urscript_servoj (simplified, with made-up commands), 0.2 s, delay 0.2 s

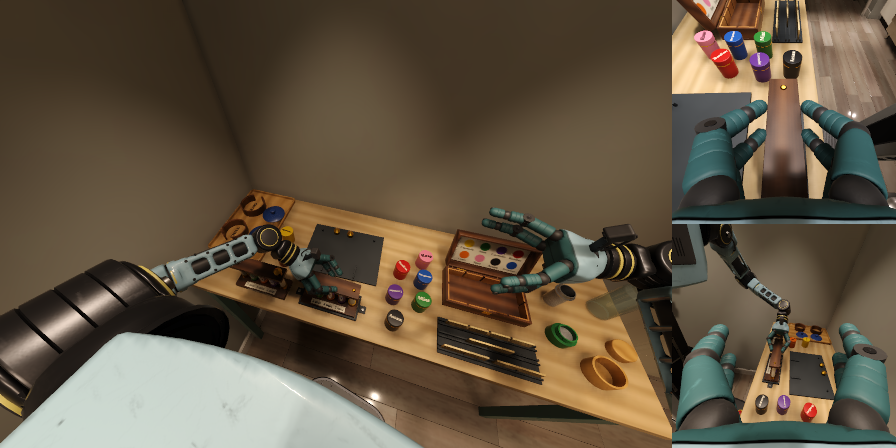R joints 33 38 -23 89 128 -89 8, 446 -113 410, -26 96 -12, 95 28 15, 112, tips 19 -66 131, 19 66 131, -19 66 131, -19 -66 131. L joints -14 50 -14 107 95 -56 11, 367 180 139, 15 -77 -62, -98 -20 0, 34, tips 19 25 131, 19 -25 131, -19 -27 131, -19 28 132. Torso joints 914. Base. Camera 120 36 748, 56 30 -78, 47 -88 0
right: servoj([0.5722, 0.6650, -0.3989, 1.5549, 2.2418, -1.5582, 0.1450])
right: rq_move(0)
right: set_thumb([0.019, -0.066, 0.131])
right: set_index([0.019, 0.066, 0.131])
right: set_middle([-0.019, 0.066, 0.131])
right: set_ring([-0.019, -0.066, 0.131])
left: servoj([-0.2454, 0.8794, -0.2383, 1.8671, 1.6630, -0.9795, 0.1962])
left: rq_move(177)
left: set_thumb([0.019, 0.025, 0.131])
left: set_index([0.019, -0.025, 0.131])
left: set_middle([-0.019, -0.027, 0.131])
left: set_ring([-0.019, 0.028, 0.132])
set_torso([0.914])
set_base([0.000, 0.000, 0.0000])

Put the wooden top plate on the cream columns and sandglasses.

right: servoj([0.5716, 0.6655, -0.3986, 1.5560, 2.2420, -1.5578, 0.1452])
left: servoj([-0.2476, 0.8509, -0.2240, 1.8192, 1.7214, -1.0023, 0.1104])
left: rq_move(176)
left: set_index([0.019, -0.026, 0.130])
left: set_middle([-0.019, -0.008, 0.126])
left: set_ring([-0.019, 0.006, 0.125])
set_base([0.000, 0.000, 0.0001])
